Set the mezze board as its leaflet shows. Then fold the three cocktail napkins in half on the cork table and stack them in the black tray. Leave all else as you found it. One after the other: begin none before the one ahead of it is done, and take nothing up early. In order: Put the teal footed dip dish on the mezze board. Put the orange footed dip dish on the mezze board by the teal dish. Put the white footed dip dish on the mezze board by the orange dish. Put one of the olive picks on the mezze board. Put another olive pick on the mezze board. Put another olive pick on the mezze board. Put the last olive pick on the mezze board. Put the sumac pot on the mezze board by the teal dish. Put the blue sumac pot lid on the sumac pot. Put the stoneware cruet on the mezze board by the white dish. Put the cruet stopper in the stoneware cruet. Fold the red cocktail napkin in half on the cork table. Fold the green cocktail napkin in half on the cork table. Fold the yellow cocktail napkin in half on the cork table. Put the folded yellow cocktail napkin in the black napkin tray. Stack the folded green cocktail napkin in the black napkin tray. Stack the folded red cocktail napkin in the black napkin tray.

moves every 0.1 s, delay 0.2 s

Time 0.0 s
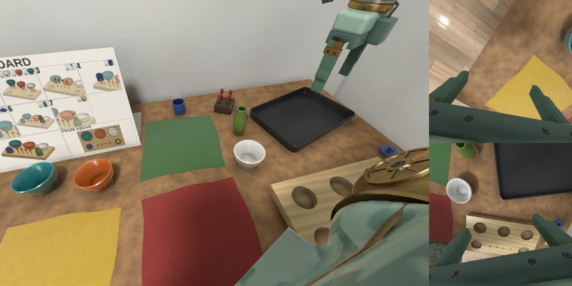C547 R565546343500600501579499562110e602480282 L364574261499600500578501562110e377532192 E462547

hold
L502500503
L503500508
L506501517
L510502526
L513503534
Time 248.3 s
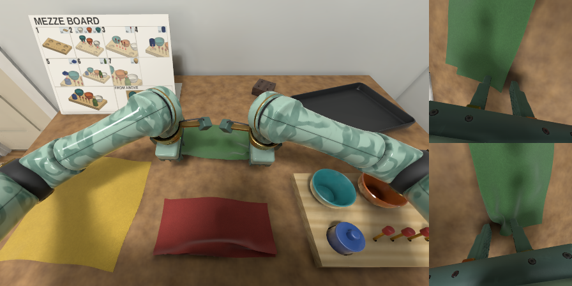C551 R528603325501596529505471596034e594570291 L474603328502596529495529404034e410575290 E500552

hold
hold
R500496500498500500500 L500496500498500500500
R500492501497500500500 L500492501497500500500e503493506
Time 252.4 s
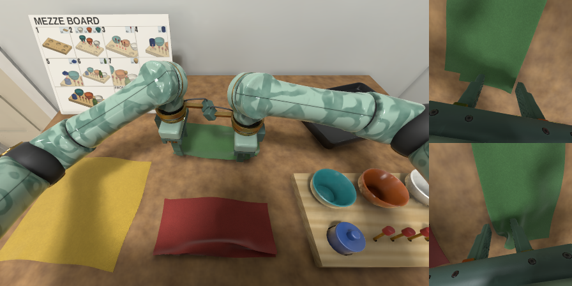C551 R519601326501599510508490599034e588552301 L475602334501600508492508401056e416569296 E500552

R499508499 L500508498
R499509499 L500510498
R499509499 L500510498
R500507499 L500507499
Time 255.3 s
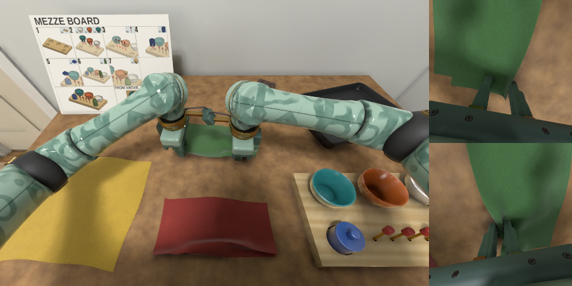C551 R518607327501599510508490599013e587555301 L475607333501600507492507401030e416573294 E500552

R501501502500500500497 L500501502500500500497
R501501502
R501501502 L500501502501500500497
R501501502 L500501502
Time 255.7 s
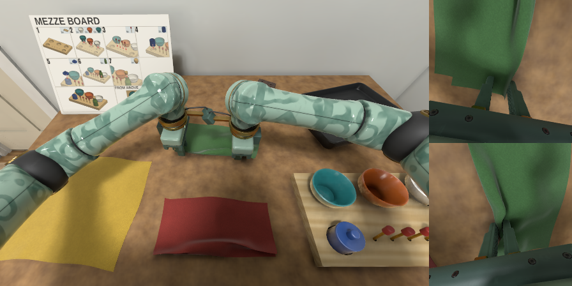C551 R518607328501599510508490599011e587556301 L475607333500600507492507401025e416573294 E500552

R501501502 L501501502500500500497
R501501503
L501501502501500499497
R501501501500500500497 L500501502501500499500
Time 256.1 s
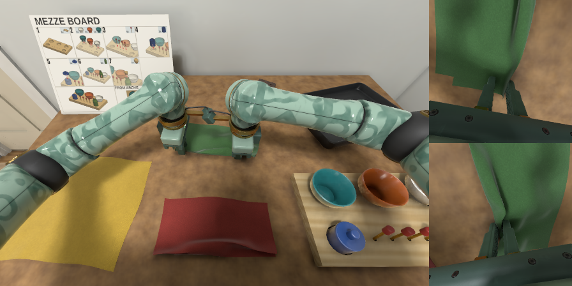C551 R518607328501599510508490599011e586556301 L475607334500600507492507401020e416573294 E500552

L500501501500500500497
L500501502
L500501502501500500497
hold
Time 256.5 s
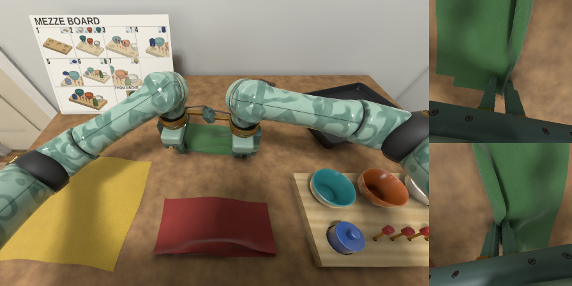C551 R518607329501600510508490599007e586556301 L475607334500600507492507401015e416573294 E500552

L500501501500500500497
L500501502
L500501502500500500497
L500501502
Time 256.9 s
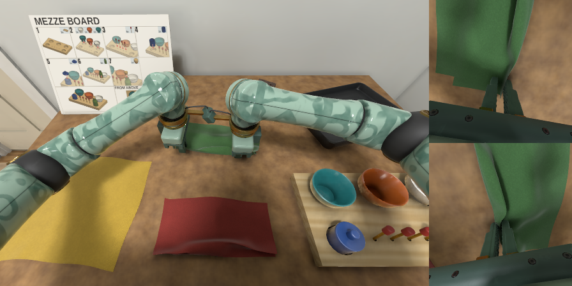C551 R518607329501600510508490599007e586556301 L475607335500600508492508401012e417573294 E500552

L499501502500500500497
hold
L500501501500500500497
hold
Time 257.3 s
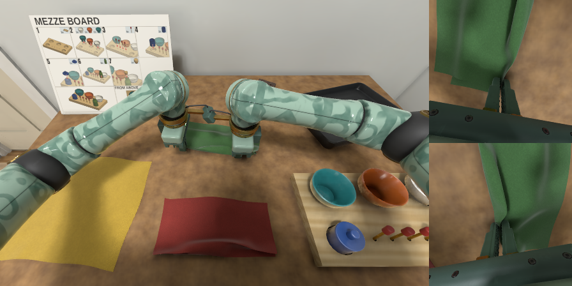C551 R518607329501599510508490599007e586556301 L475607335500600508492508401003e417573294 E500552

hold
R501498503500500500497 L500499502
R501495505 L500496504e502500501
R500490508 L500490506500500500506e503495504
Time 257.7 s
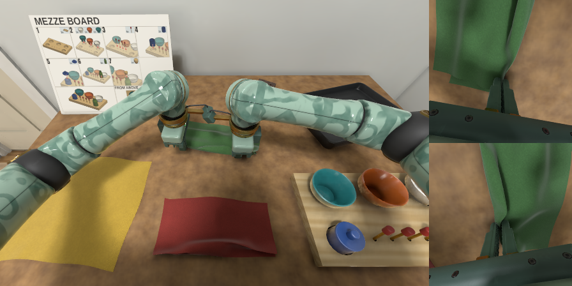C551 R518607329501600510508490599007e586556301 L475607335500600507492507401002e417573294 E500552

R500485510499500500500 L500485508499500500500e503489507
R500481512 L500481510e504485509
R500480513498500500500 L500480511499500500500
R500479514 L500479512499500500500
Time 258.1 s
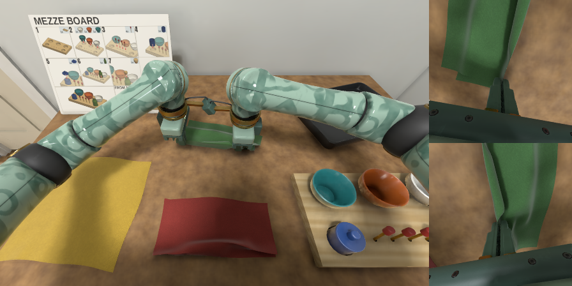C551 R518602333500600509508491599003e586553302 L475603338500600507492507401002e418571296 E500552

R501479515498500500500 L499479512498500500500
R501480515 L500479513
R500480516499500500500 L500479513499500500500
R500480515499500500500 L500480513
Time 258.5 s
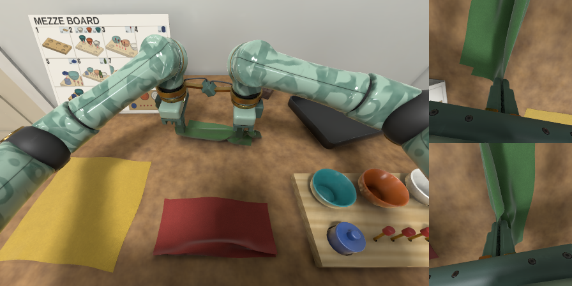C551 R519593339500600506508494599003e583547304 L475594343500600504492504400002e420563300 E500552

R501480515499500500500 L500480513499499500500e506477508
R501481516499499500500 L500481514
R501481516499499500500 L500481514499499501500
R501481517499499500500 L500481514
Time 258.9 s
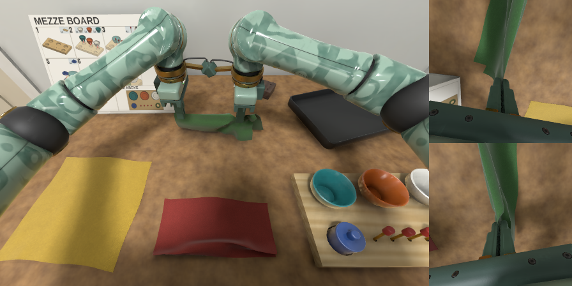C551 R519585345500600504508496600003e580542305 L475586349500600503493503400002e422555303 E500552

R501481517499499500500 L501481515500499500500
R501481517499499499500 L500481515500499500500
R501481516499499499500 L500482514499499500500
R501482515 L500483513
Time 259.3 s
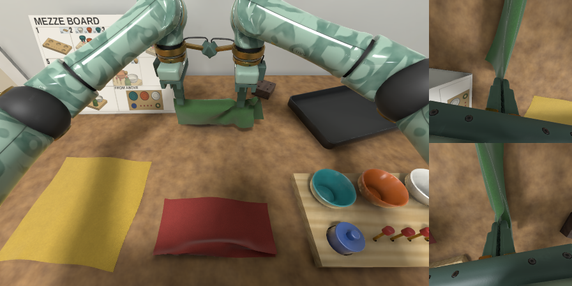C551 R519578353500600502506498600003e575537307 L475578356500600501494501400002e427547306 E500552

R501485513499500500500 L501485511500499500500e510481503
R501488509 L500488509
R500492506 L500491505
L500496502
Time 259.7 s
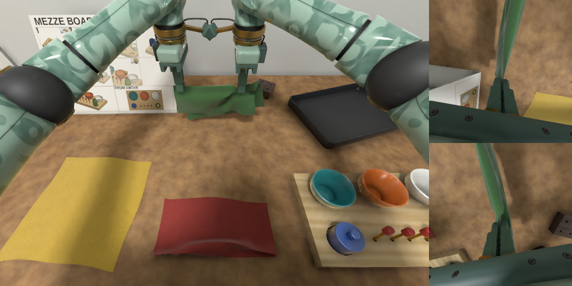C551 R519571359500600500505500600003e568532307 L476572361500600500495500400002e432540307 E500552

hold
R500499499
hold
hold
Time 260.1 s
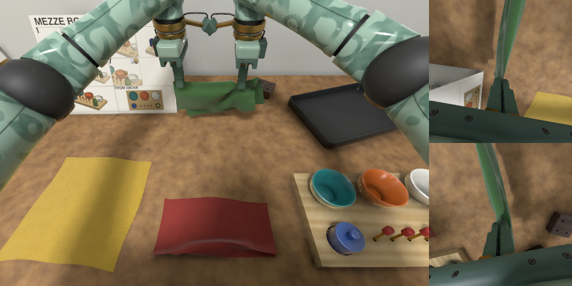C551 R519570360500600500505500600003e566530308 L476570362500600500495500400002e434537308 E500552

hold
hold
hold
hold
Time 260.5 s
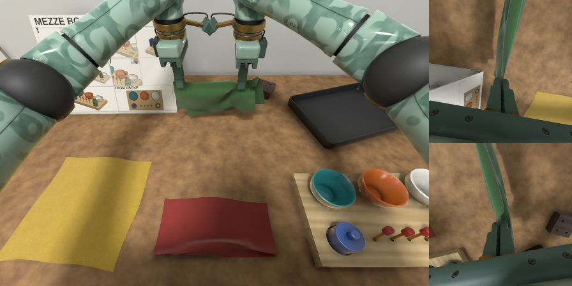C551 R519570360500600500505500600003e566530308 L476570362500600500495500400002e433538308 E500552

hold
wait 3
R501499500500499500540 L500498499
R502497499500499501540 L500496498500500499500
R503494498500499502540 L501492496500499498500
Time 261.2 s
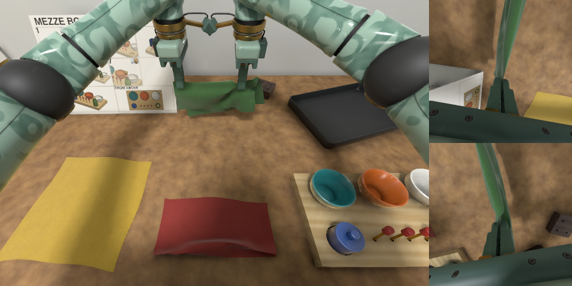C551 R519570360500600500505500600003e566530308 L476570362500600500495500400002e433538308 E500552

R505490497500499504540 L503485493499499495500
R507487496500499506540 L504479491499499493500
R509484495500498507540 L506474489500499491500
R510483494500498507511 L506472488500498489500
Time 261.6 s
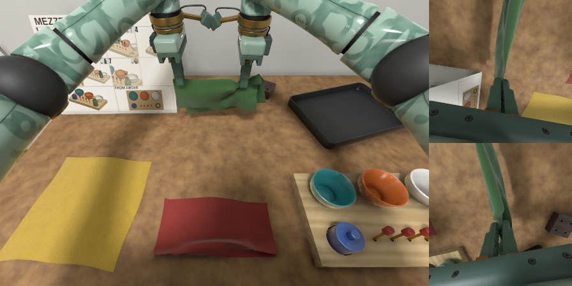C551 R521567359496600500503500600024e569530307 L476566360505600500496500400002e432536307 E500552

R510484492500498508500 L506470487499498489500
R510485490500498508500 L506470487499498489500
R509490491500498508500 L508471487499499490500
R505494493499499508500 L508471488499499490500
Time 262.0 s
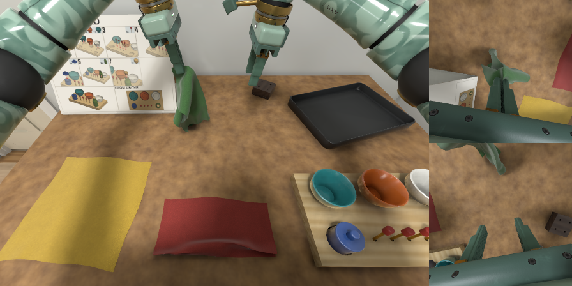C551 R525560357485599500500500600050e578529306 L479554356520598500499500400002e426532307 E500552

R504496493499500509500 L507472488500499490500
R504496492500500509500 L506474489500499489500
R505496491500500508500 L507476490500500489500
R505497490499500508500e516512494 L507478491499500489500e495503499
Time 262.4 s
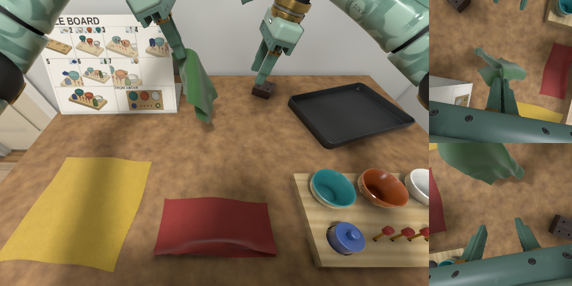C551 R528558354473596500499500600050e586531304 L482543351534594501501500400002e422528305 E500552

R505497490499500508500 L507478490500500489500
R505498490500500509500 L508477490500500489500
R506496490500500509500 L508476490500500489500
R506497489500500508500 L508476490500500489500
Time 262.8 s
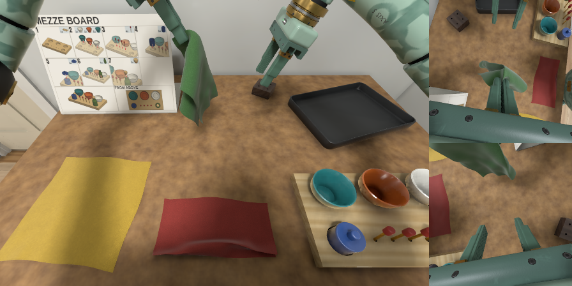C551 R530556350462592500499500600050e593535301 L485533347549587501501500400002e419528305 E500552

R506497490499500508500 L508476490500500489500
R505497490499500508500 L507476490500500489500
R506497489500500509500 L507476490500500488500
R506496489500500509500 L508476490500500488500
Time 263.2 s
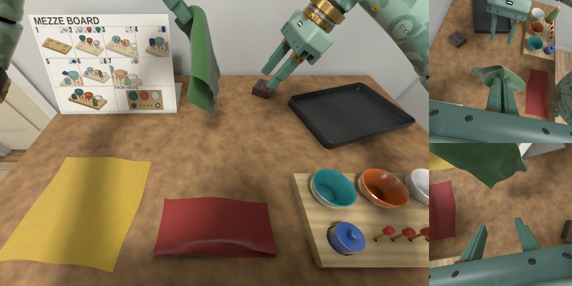C551 R532555346452588500499500600050e600539297 L488525343560580501501500400002e417528304 E500552

R506496490500500508500 L508476490500500489500
R506497490500500508500 L508476490500500489500
R506497490500500508500 L507478491500500490500
R505497491499500507500 L506480492499500491500e503504501
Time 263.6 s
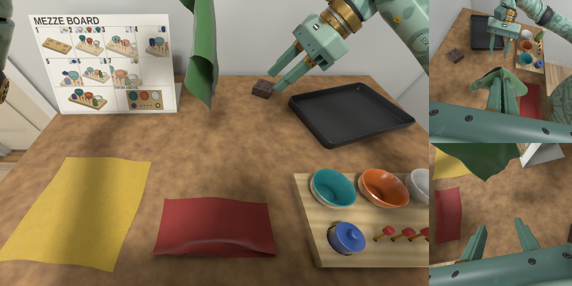C551 R535554342441580500500500600050e606544293 L492513339574568501501500400002e416529304 E500552

R503498494499500505500 L504485494500501493500
R502498496500499503500 L502490496500500495500
L501495497
R500499499
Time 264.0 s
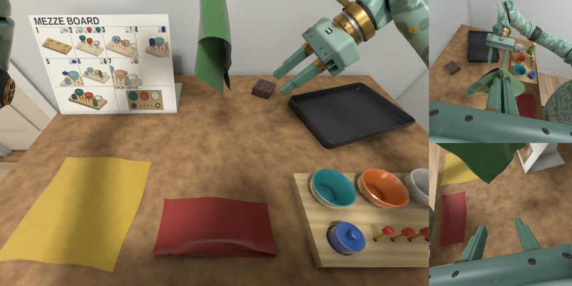C551 R537553339434575500500500600050e611547289 L494506336581558501500500400002e417530304 E500552

hold
L500500500
hold
hold
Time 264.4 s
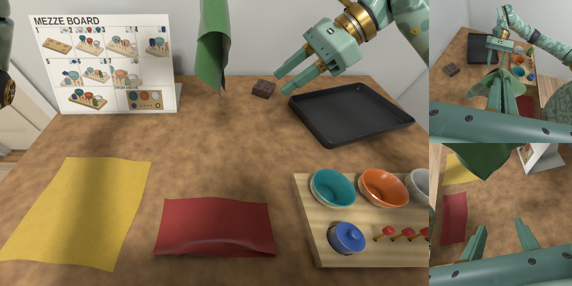C551 R537553339433574499499500600050e611547288 L494506336582557501501500400002e417530304 E500552

hold
hold
hold
hold
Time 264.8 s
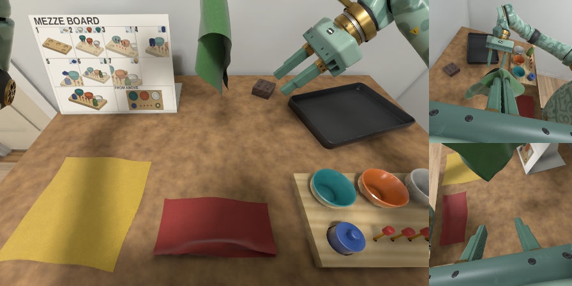C551 R537553339433575499499500600050e611547289 L494506336582557501501500400002e417530304 E500552

hold
hold
hold
hold
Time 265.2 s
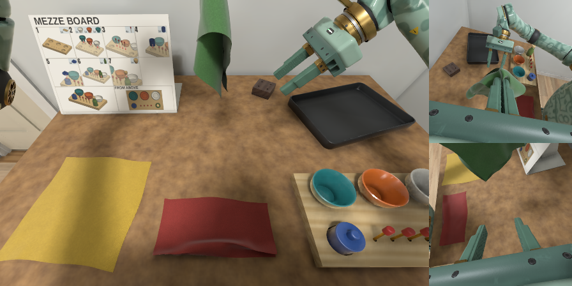C551 R537553339433575499499500600050e611547289 L494506336582557501501500400002e417530304 E500552

hold
hold
hold
hold
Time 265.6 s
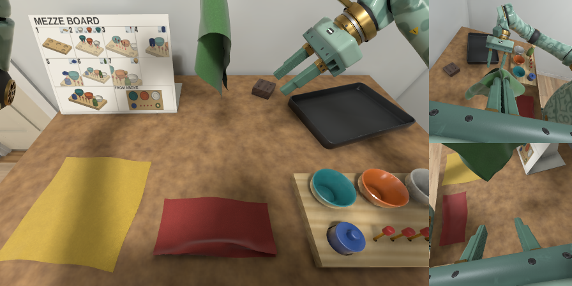C551 R537553339433575499499500600050e611547289 L494506336582557501501500400002e417530304 E500552

hold
hold
hold
hold
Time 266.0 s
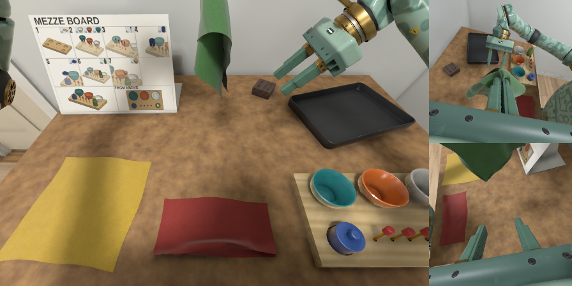C551 R537553339433575499499500600050e611547289 L494506336582557501501500400002e417530304 E500552

hold
R500498499 L500498499
R500493498e501493498 L500493498e496489496
R500485498e500483495 L500484497501500500500e494478492
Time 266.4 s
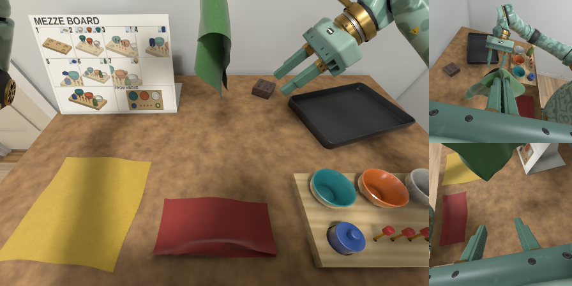C551 R537553339433575499499500600050e611547289 L494506336582557501501500400002e417530304 E500552

R500476497501500500500e499474494 L499475496e495469489
R500471497e498470494 L500471496e498465489
R500472499e497470495 L500472498e500467490
R500476500e497473495 L500476500e501471491
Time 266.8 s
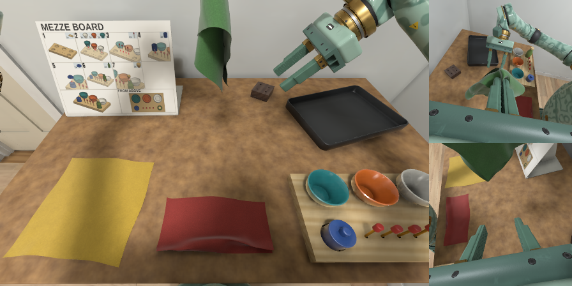C551 R537552340433574500499499600050e611546290 L494504338582558501501501400002e415527304 E500552

R500479500e497476495 L500479500e502475492
R500479500e496477495 L500479500e503475493
R500478500e496476496 L500478500e503474493
R500480500e496477496 L500480501e503476494
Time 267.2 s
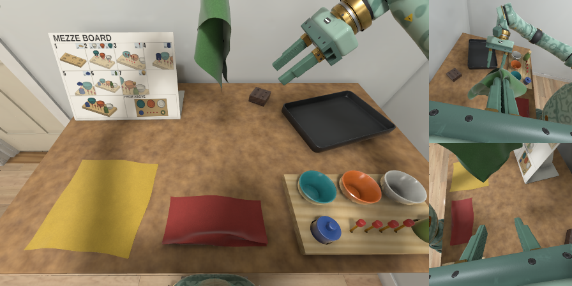C551 R537551346433574500499499600050e609545293 L494504343582557501501501400002e415525305 E500552

R500485500e497481496 L500485501e502481494
R500493501499501500500e497488496 L500493502e501488496
Re499495498
R500500500500500500500 L500501501499500500500
